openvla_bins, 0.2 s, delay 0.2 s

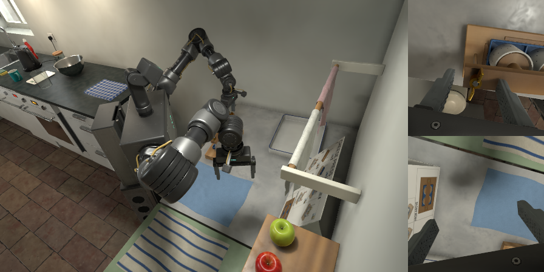R 111 138 875, 15 74 66, -99 7 15, 110. L 152 -135 1418, 14 74 66, -54 61 -57, 58. Base. Camera 1026, -14 -74 -66

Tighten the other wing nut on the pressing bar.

128 128 128 128 128 128 255 128 128 128 117 69 76 135 128 128 128
